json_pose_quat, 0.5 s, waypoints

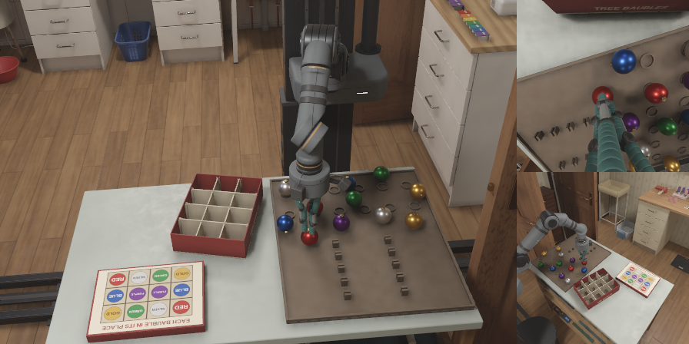R 624 -123 67, 0 1 -100, -90 -43 -1, 9. Base. Camera 1797 -290 1164, -79 3 -61, 7 100 -4
{"arm": {"position": [0.624, -0.123, 0.067], "rotation": [0.003, -0.846, 0.533, 0.001], "gripper": 0.009}, "base": [0.000, 0.000, 0.000]}

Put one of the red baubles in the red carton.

{"arm": {"position": [0.601, -0.141, 0.131], "gripper": 0.008}}
